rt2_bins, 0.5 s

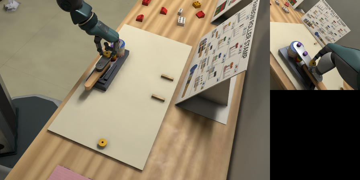R 417 -121 106, 0 0 -100, 93 -36 0, 12, tips 15 27 125, 16 64 125, 7 44 70. Base. Camera 289 -805 763, 22 59 -78, 97 -24 10

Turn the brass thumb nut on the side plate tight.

0 128 128 128 128 128 128 223 116 128 128 139 128 128 128 128 128 128 128 128
